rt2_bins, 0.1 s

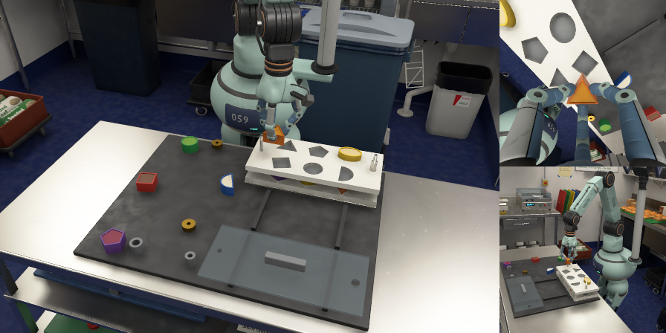R 401 166 143, 2 0 -100, 47 -88 1, 25, tips 0 -20 146, 17 10 146, -18 11 146. Base. Camera 1255 361 711, -76 -23 -61, -29 96 0

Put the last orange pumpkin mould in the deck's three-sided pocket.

0 119 132 119 128 128 128 238 128 128 128 128 128 128 128 128 128 128 128 128
